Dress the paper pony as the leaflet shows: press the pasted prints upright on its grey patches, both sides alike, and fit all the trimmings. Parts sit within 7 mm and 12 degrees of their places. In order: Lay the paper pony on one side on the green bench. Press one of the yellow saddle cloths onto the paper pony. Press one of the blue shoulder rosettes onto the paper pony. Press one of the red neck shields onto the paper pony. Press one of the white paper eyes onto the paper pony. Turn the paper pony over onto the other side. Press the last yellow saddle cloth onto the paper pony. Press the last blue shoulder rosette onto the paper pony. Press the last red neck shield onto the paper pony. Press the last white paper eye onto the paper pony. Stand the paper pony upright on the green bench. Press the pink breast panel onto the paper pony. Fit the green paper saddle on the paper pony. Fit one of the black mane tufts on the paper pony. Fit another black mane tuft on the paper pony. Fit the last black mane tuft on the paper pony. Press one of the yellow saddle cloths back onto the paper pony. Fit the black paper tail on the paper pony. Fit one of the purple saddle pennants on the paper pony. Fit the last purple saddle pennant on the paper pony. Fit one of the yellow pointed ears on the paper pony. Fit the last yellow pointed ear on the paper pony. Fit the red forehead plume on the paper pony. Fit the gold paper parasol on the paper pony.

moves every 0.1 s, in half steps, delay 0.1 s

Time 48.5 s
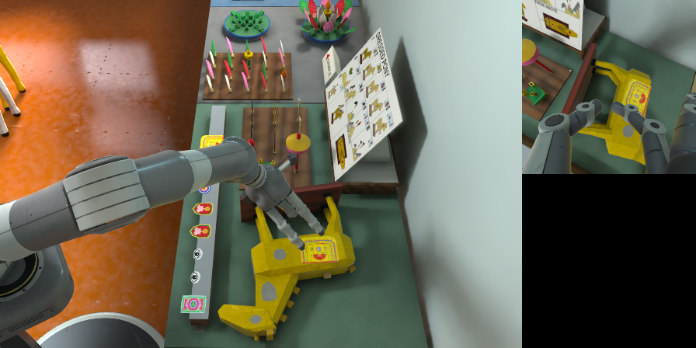C551 R509758443550585518541495409012t500477675i530621660m500512677r470622659e435641360

R433482565472478489500t500507499i500501499m500495498r500495504
R429490569472478489500t500508498i500497502m500492497r500492506e484480579
R427498567470480489500t500501501i500503497m500506502r500503497e488490582
R425506569470480489500i500506495
R425510571470480489500r500507495
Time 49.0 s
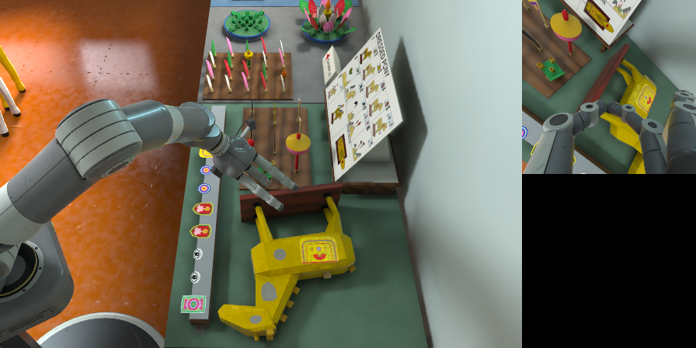C551 R489755460557582507557467424005t500483675i530614666m500511676r470620661e431634381

R425518569470480489500t500498501r500503498
R425524569473480487500
R425532567473480487500i500505496
R423538565473480485500i500505496
R425544565473482485500i500505496
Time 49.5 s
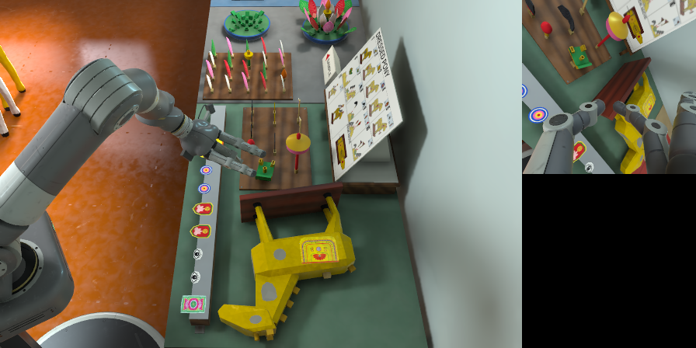C551 R469761479566575498564442449013t500481676i530621661m500517678r470625657e426637409

R425550563475482483500i500503497
R427556559475480483500e461562610
R429560555475480481500e455570606
R432566553477480481500
R434568551479480481500
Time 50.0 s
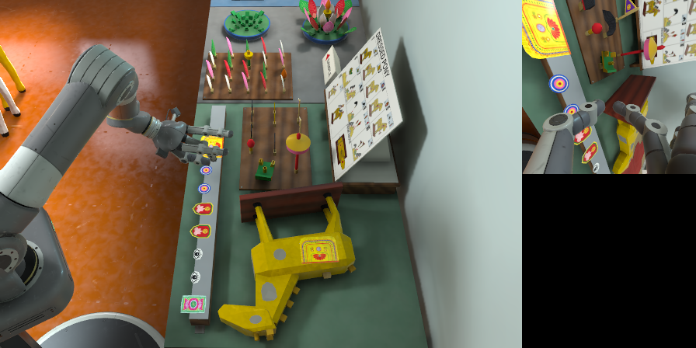C551 R449776495578562494559423477013t500481676i530624657m500517678r470625657e415652440

R442562541481482483500
R452554532485484485500
R465542524489488487500
R475530517492490492500
R488514507496494496500
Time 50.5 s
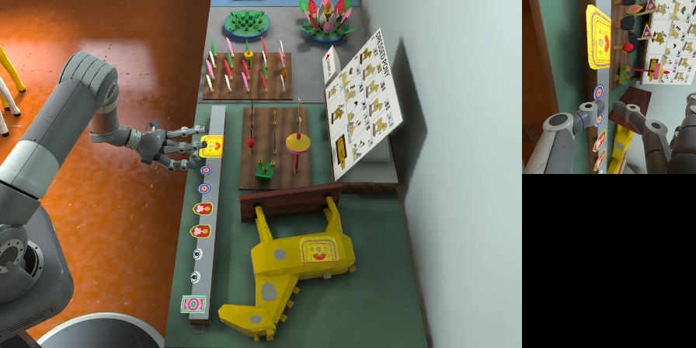C551 R436791505587549497549413498013t500481676i530625657m500517678r470625657e399671460

R498504502
R500500500
hold
hold
hold
R506524500500500494500
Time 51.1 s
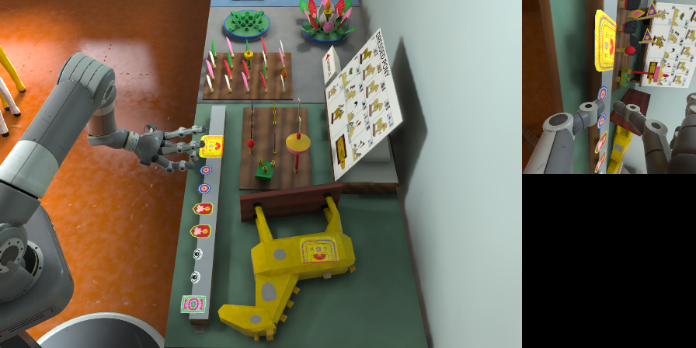C551 R435792505588548498548412499013t500481676i530625657m500517678r470625657e397673462

R512546501501500488500
R516546499499500488500
R518530499500500490500
R518512499
R512498499
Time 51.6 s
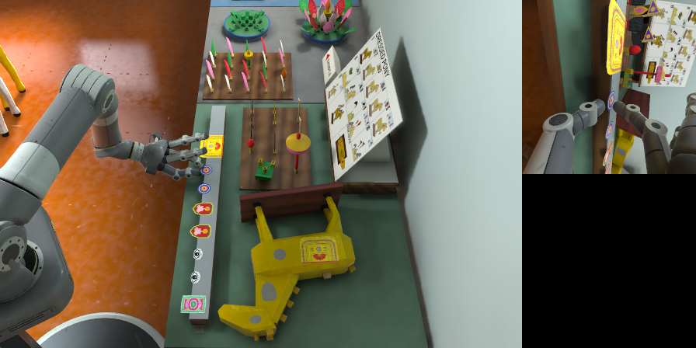C551 R439801505591540498540409499013t500481676i530625657m500517678r470625657e394684465

R508484500
R504478500
R504474500
R506474498
R508466498t500501499e511472488
